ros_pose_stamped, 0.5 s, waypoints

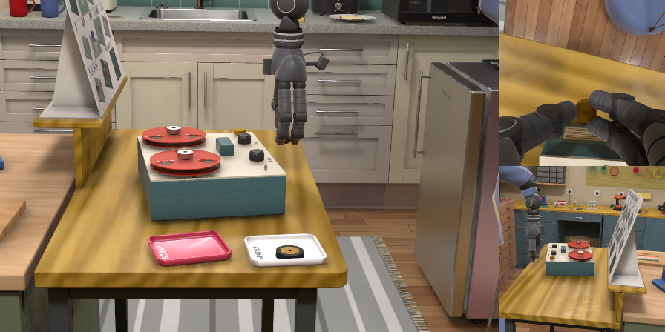R 585 -183 88, 0 0 -100, -39 92 0, 11, tips 0 -17 177, 15 16 178, -15 17 178. Base. Camera 355 1443 512, 18 -94 -29, -98 -19 2
pose: {position: {x: 0.5850, y: -0.1830, z: 0.0884}, orientation: {x: 0.200, y: -0.980, z: 0.001, w: 0.001}}
gripper: {position: 0.0112}
thumb: {thumb_x: 0.0000, thumb_y: -0.0171, thumb_z: 0.1765}
index: {index_x: 0.0152, index_y: 0.0165, index_z: 0.1775}
middle: {middle_x: -0.0152, middle_y: 0.0169, middle_z: 0.1777}
base: {forward: 0.0000, left: 0.0000, turn_left: 0.000}

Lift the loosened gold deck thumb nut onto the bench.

pose: {position: {x: 0.5843, y: -0.1837, z: 0.0277}, orientation: {x: 0.200, y: -0.980, z: 0.002, w: 0.000}}
gripper: {position: 0.0000}
thumb: {thumb_x: 0.0000, thumb_y: -0.0090, thumb_z: 0.1735}
index: {index_x: 0.0152, index_y: 0.0097, index_z: 0.1749}
middle: {middle_x: -0.0152, middle_y: 0.0109, middle_z: 0.1756}
